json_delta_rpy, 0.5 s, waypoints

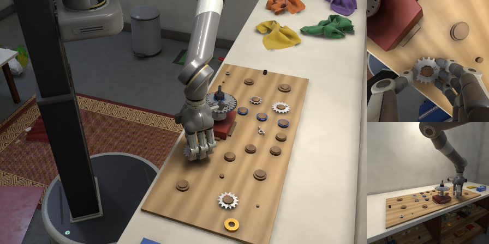R 315 -372 43, 0 0 -100, 11 -99 0, 48, tips 0 -35 176, 30 27 178, 0 37 178, -30 28 178. Base. Camera 22 -1267 924, 21 74 -64, 96 -28 -1

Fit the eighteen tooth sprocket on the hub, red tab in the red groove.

{"arm": {"position": {"x": 28.3, "y": 25.6, "z": 119.1}, "rotation": {"roll": -0.1, "pitch": 0.3, "yaw": 7.4}, "grip": 0.22, "thumb": {"thumb_x": 0.0, "thumb_y": 12.7, "thumb_z": -3.1}, "index": {"index_x": 0.0, "index_y": -2.8, "index_z": -1.2}, "middle": {"middle_x": 0.0, "middle_y": -8.0, "middle_z": -1.1}, "ring": {"ring_x": 0.0, "ring_y": -5.3, "ring_z": -1.8}}}
